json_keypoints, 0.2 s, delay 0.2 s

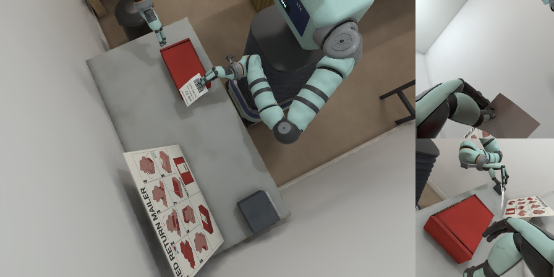R 582 -177 931, 0 2 -100, 1 100 2, 60, tips 13 3 104, 17 76 105, 3 76 105. L 525 93 974, 93 2 -37, -37 -1 -93, 0, tips 14 -35 104, 18 -44 106, 3 -44 105. Base. Camera 660 413 1772, -8 -16 -98, -90 44 0
{"right": {"points": [581.9, -179.3, 1050.7, 581.5, -217.6, 930.1, 582.1, -137.3, 931.3], "thumb": [13.2, 2.6, 104.3], "index": [17.4, 75.6, 105.1], "middle": [3.5, 75.5, 104.6]}, "left": {"points": [413.8, 90.6, 1019.0, 521.3, 92.6, 964.8, 528.8, 92.8, 983.4], "thumb": [13.8, -34.9, 104.1], "index": [17.8, -43.7, 105.9], "middle": [3.3, -44.5, 105.2]}, "base": [0.0, 0.0, 0.000]}

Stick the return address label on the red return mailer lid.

{"right": {"points": [581.9, -179.9, 1050.9, 581.6, -218.1, 930.3, 582.2, -138.0, 931.6], "thumb": [13.2, 1.7, 104.5], "index": [17.4, 75.2, 104.9], "middle": [3.5, 75.0, 104.7]}, "left": {"points": [391.4, -26.7, 981.8, 506.4, -22.7, 946.5, 510.7, -22.5, 966.0], "thumb": [15.0, -40.3, 102.2], "index": [17.2, -38.0, 103.8], "middle": [3.4, -42.7, 103.7]}}
